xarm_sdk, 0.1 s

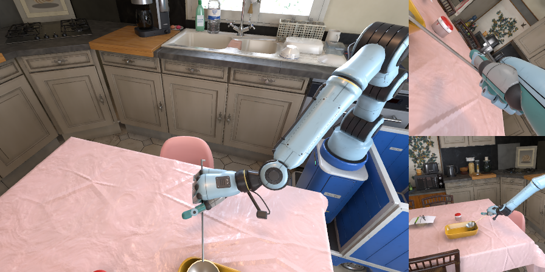R 831 564 40, 53 -7 -84, 77 46 45, 0, tips 73 117 93, 27 55 68, 6 53 66, -15 52 65, -34 53 66. Camera 700 916 635, 22 -73 -65, -96 -29 1
arm.set_servo_cartesian([831.0, 564.5, 40.4, 152.1, 17.2, 112.1])
arm.set_gripper_position(0)
arm.move_thumb(73.3, 117.1, 92.7)
arm.move_index(27.1, 54.9, 68.1)
arm.move_middle(6.1, 53.1, 65.8)
arm.move_ring(-14.7, 51.6, 64.9)
arm.move_little(-33.7, 52.9, 65.9)

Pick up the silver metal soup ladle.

arm.set_servo_cartesian([849.5, 509.2, 37.1, 153.4, 18.7, 112.1])
arm.move_thumb(76.5, 114.0, 95.2)
arm.move_index(27.1, 56.0, 66.1)
arm.move_middle(6.1, 54.1, 62.8)
arm.move_ring(-14.8, 52.6, 61.9)
arm.move_little(-34.7, 53.9, 61.9)
